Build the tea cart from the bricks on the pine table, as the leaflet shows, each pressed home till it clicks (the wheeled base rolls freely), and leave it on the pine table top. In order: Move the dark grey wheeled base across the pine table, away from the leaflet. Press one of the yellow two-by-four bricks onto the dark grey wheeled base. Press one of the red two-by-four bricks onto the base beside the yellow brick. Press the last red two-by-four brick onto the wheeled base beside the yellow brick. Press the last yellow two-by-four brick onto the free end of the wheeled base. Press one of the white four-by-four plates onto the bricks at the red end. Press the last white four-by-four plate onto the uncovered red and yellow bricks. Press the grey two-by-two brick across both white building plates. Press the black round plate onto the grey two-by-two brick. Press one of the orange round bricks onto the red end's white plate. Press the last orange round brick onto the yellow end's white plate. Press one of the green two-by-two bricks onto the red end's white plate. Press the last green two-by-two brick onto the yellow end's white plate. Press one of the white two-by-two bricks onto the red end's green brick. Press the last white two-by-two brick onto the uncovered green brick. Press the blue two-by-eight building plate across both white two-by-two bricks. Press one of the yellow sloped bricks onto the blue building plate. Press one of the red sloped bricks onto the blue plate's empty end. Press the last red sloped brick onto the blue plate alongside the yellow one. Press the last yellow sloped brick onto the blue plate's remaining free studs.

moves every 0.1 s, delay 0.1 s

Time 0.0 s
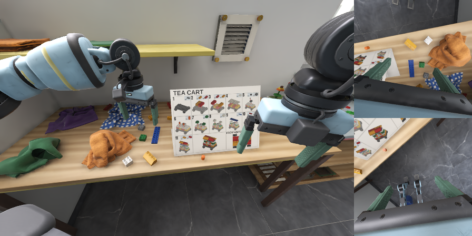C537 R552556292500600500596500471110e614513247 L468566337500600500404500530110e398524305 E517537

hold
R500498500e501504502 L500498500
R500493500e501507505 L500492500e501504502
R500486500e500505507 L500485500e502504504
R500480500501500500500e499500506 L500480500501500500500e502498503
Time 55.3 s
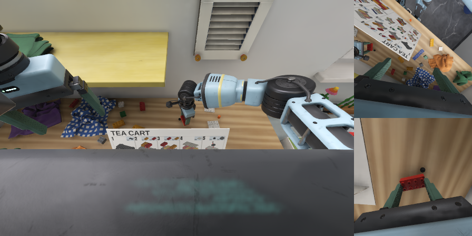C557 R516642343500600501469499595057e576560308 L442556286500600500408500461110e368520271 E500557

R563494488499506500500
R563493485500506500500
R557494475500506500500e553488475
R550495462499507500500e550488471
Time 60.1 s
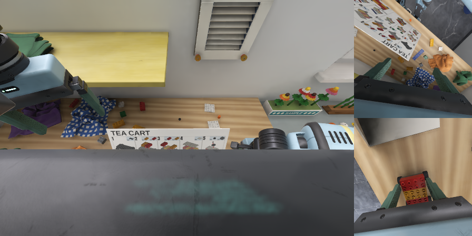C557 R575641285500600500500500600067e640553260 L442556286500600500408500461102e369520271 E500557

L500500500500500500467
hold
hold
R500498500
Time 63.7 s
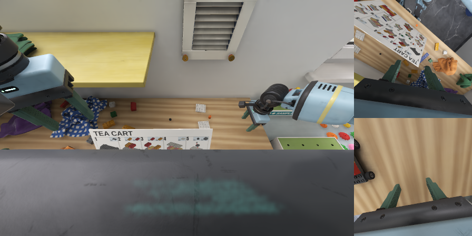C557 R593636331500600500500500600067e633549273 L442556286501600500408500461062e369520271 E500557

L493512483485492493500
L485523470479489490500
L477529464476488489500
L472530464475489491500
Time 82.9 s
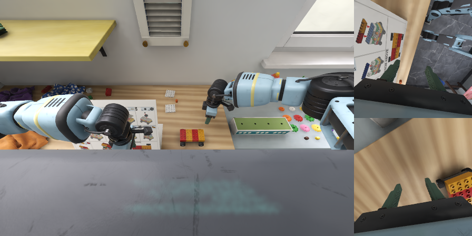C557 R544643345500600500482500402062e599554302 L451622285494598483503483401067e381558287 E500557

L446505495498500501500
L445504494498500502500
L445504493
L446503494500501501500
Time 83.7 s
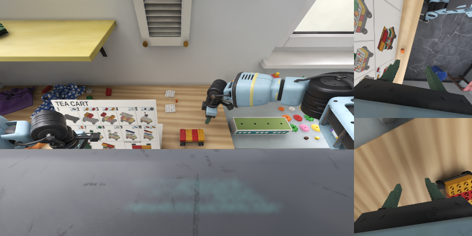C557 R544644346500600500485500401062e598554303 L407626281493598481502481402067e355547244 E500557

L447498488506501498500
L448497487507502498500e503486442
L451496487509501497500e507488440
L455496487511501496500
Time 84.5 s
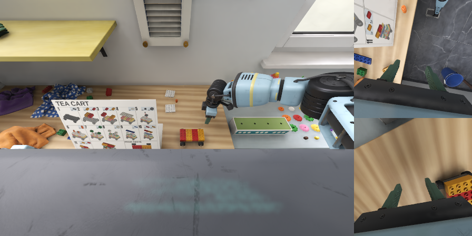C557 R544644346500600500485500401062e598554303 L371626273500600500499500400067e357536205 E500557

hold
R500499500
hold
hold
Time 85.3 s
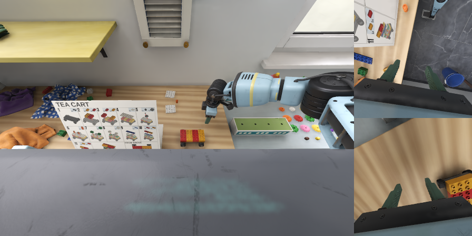C557 R544643346500600501485501401062e598554303 L371626273499600500499500400067e357537205 E500557

B539526500
B545530500
B548532500
B548533499
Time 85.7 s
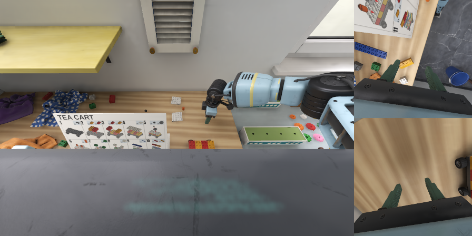C557 R544644346500600500485500401062e600554300 L371626272500600500499500400067e359536202 E500557

B546532499
B542529500
B535523500
B526517500
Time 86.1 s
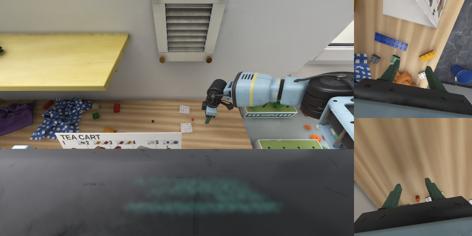C557 R544644346501600500485500401062e600554300 L371627272500600500499500400067e359536202 E500557

B514510500
hold
hold
hold
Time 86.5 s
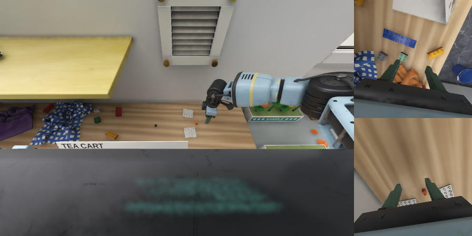C557 R544644346501600500485500401062e598554303 L371626272500600500499500400067e357536205 E500557

hold
hold
hold
hold
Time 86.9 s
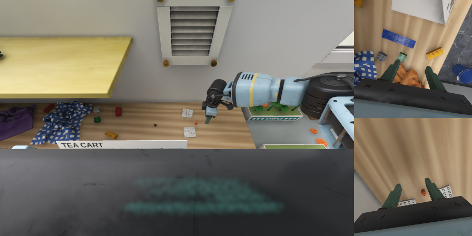C557 R544644346500600500485500401062e598554303 L371626272500600500499500400067e357536204 E500557

hold
hold
R493501504
R485502508
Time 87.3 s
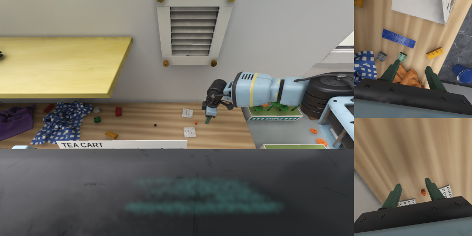C557 R544644346500600500485500401062e598554303 L371626273500600500499500400067e357536205 E500557

R472503514
R462505519
R456505522
R458505522
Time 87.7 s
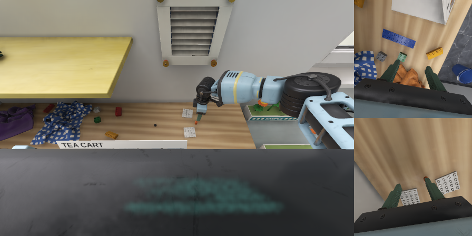C557 R531645353500600500485500401062e586557307 L371626273500600500499500400067e357536205 E500557

R468504516
R479502510
R491501505
hold
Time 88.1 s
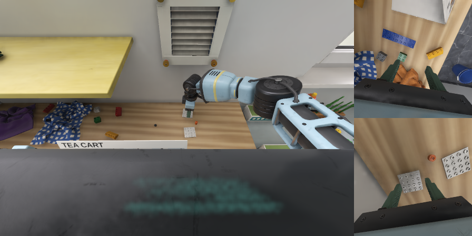C557 R519647359500600500485500401062e569561309 L371626273500600500499500400067e357536205 E500557

hold
hold
R500500500500499500500
hold
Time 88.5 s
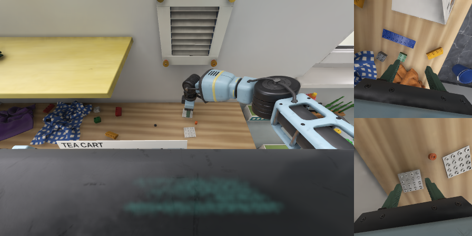C557 R518647359500600500485500401062e568561309 L371626273500600500499500400067e357536205 E500557

R500500500
hold
hold
R499506504
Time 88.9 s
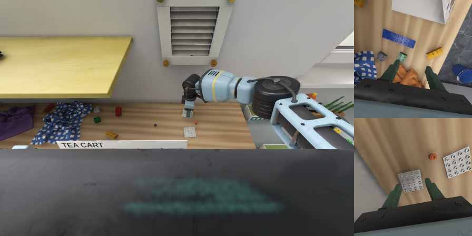C557 R518647359500600500486500401062e568561309 L371626273500600500499500400067e357536205 E500557

R498511507500500501500
R497512504
R498508501
R500506500
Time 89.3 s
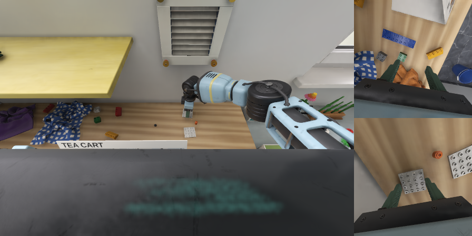C557 R518651361499600500486500401062e565564308 L371626272500600500499500400067e357536205 E500557

R501506500
R500505500
hold
hold
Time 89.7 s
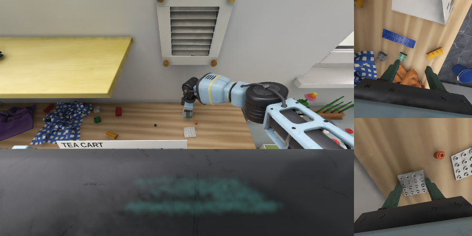C557 R518652361499600500486500401062e564566308 L371626273500600500499500400067e357537205 E500557

R499501500500500500480
hold
hold
hold
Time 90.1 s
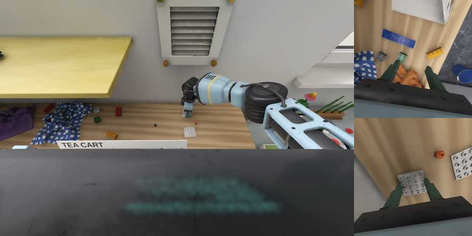C557 R518652361500600500486500401057e564566308 L371626273500600500499500400067e357536205 E500557

R500500499
R500493496
R501484492
R501475481
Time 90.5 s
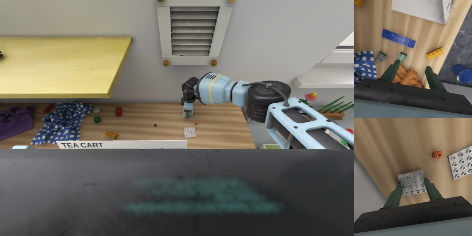C557 R518650360499600500486500401057e565565308 L371626272500600500499500400067e357536205 E500557

R502470470500499500500
R502467460499498500500
R502465452499497500500e532470499
R502464448499496500500e529470497
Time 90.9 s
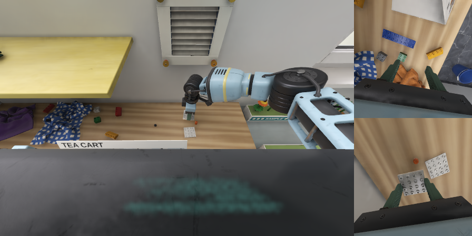C557 R518637346499600501488501401057e578555309 L371626273500600500499500400067e357536205 E500557

R502463446499496500500e526472496
R502463445499497500500
R502463445499497500500
R503463447499497500500
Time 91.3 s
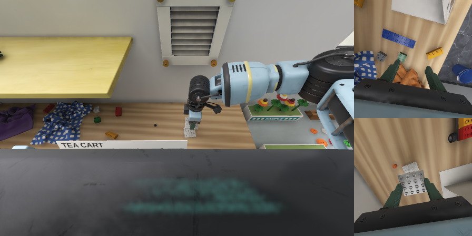C557 R519622323499600501493501400057e590543307 L371626272500600500499500400067e357536205 E500557

R502465449499497499500
R502471457499497499500e505480497
R501480470499497500500
R500488482499498500500
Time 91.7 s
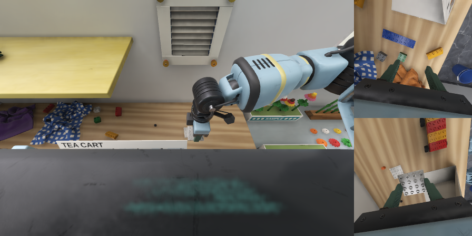C557 R520609305500600501497501400057e594534305 L371626273500600500499500400067e357536205 E500557

R500495493
hold
hold
B498498500
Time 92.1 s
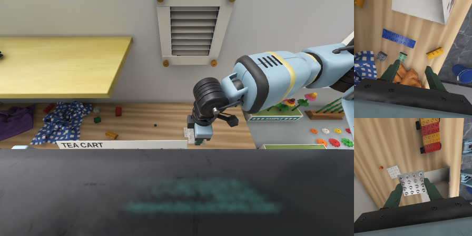C557 R520606300499600500499500400057e595532305 L371626272500600500499500400067e357536205 E500557

B491492500
B482484500
B473477500
B467471500
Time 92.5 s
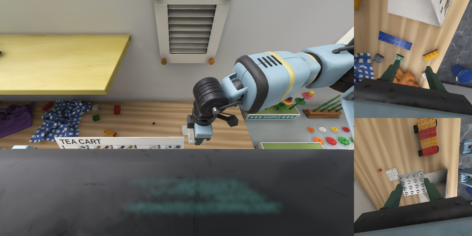C557 R520606300500600499499499400057e596532304 L371627272500600499499499400067e358536204 E500557

B465469500
B465469500
B468472500
B474477500
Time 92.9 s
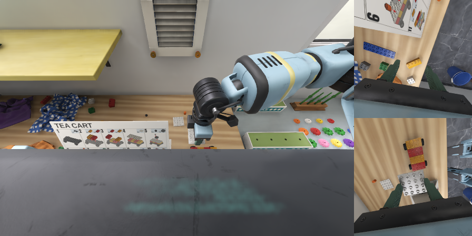C557 R520606300499600500499500400057e593532307 L371626272500600500499500400067e355536206 E500557

B483485500
B492493500
hold
hold
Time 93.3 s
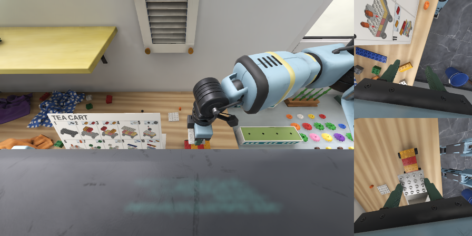C557 R520606301499600500499500400057e594532305 L371626273499600500499500400067e357536205 E500557

hold
hold
hold
hold
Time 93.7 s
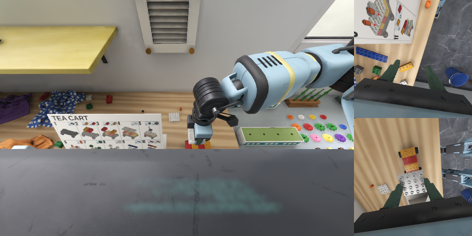C557 R520606300500600500499500400057e595532305 L371626272500600500499500400067e357536205 E500557

hold
R500508500
R500518500
R499533500
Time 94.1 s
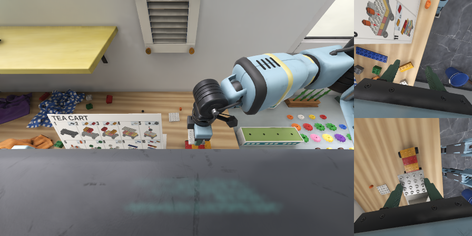C557 R520609300500600500499500400057e595533305 L371626273500600500499500400067e357536205 E500557

R499544501
R499550500
R499548500e492528502
R499537500e493520501
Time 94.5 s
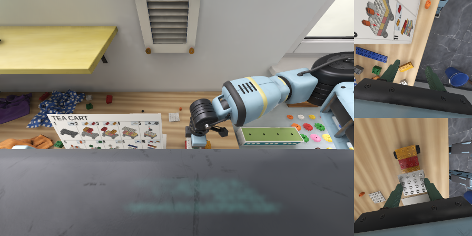C557 R519627300500600499499499400057e592544306 L371626272500600500499500400067e357536205 E500557

R500524500
R500511500
hold
R500500500
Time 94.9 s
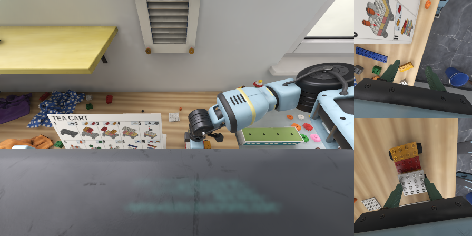C557 R519636301500600500499500400057e590551306 L371626272500600500499500400067e357536205 E500557

hold
hold
hold
hold
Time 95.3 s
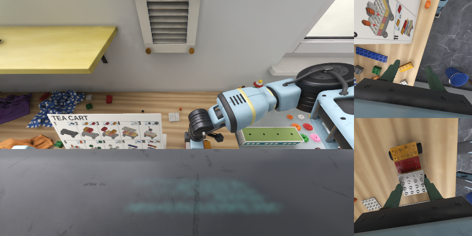C557 R519636301500600500499500400057e590551306 L371626272500600500499500400067e357536205 E500557

hold
hold
hold
hold
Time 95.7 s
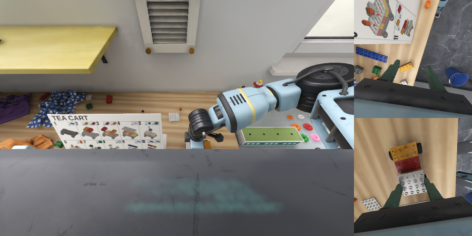C557 R519636301500600500499500400057e590551306 L371626272500600500499500400067e357536205 E500557

R499500501
hold
hold
hold
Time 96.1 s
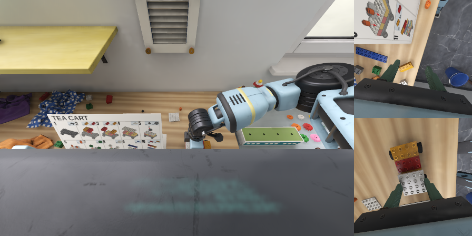C557 R519636301500600500499500400057e590551306 L371626272500600500499500400067e357536205 E500557

R500502501500499500500
R499503502
R499504502
R499504501500500501500
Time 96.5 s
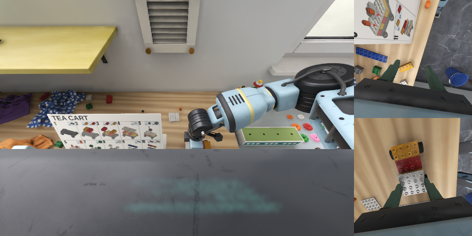C557 R519637301500600500500500400057e590551307 L371626272500600500499500400067e357536205 E500557

R500505500
R500505500
R500505500
R500507500
